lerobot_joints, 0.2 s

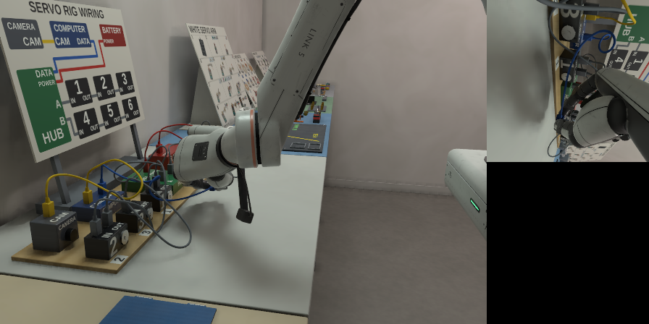R joints -19 43 112 101 -71 -78, 647 -51 53, -1 -86 -51, 100 -2 2, 0, tips 31 59 175, 32 87 178, 8 53 98, -14 52 85, -30 52 79. Torso joints 584. Base. Camera 402 775 344, 21 -94 -28, -98 -22 1
{"j1.pos": -19.5, "j2.pos": 42.6, "j3.pos": 111.6, "j4.pos": 101.3, "j5.pos": -70.5, "j6.pos": -77.8, "grip.pos": 0, "thumb_x.pos": 30.6, "thumb_y.pos": 59.2, "thumb_z.pos": 175.4, "index_x.pos": 31.7, "index_y.pos": 86.9, "index_z.pos": 178.3, "middle_x.pos": 7.9, "middle_y.pos": 52.5, "middle_z.pos": 97.7, "ring_x.pos": -13.9, "ring_y.pos": 52.2, "ring_z.pos": 85.1, "little_x.pos": -30.0, "little_y.pos": 52.2, "little_z.pos": 79.4, "t1.pos": 584.1, "forward.pos": 0.0, "left.pos": 0.0, "turn_left.pos": 0.0}

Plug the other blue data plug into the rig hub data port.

{"j1.pos": -16.9, "j2.pos": 38.0, "j3.pos": 119.5, "j4.pos": 85.8, "j5.pos": -64.3, "j6.pos": -72.8, "grip.pos": 0, "thumb_x.pos": 32.9, "thumb_y.pos": 72.8, "thumb_z.pos": 170.2, "index_x.pos": 30.1, "index_y.pos": 72.7, "index_z.pos": 173.7, "middle_x.pos": 7.9, "middle_y.pos": 52.6, "middle_z.pos": 97.7, "ring_x.pos": -14.0, "ring_y.pos": 51.5, "ring_z.pos": 85.7, "little_x.pos": -29.1, "little_y.pos": 52.3, "little_z.pos": 79.4, "t1.pos": 584.2, "forward.pos": 0.0, "left.pos": 0.0, "turn_left.pos": 0.0}
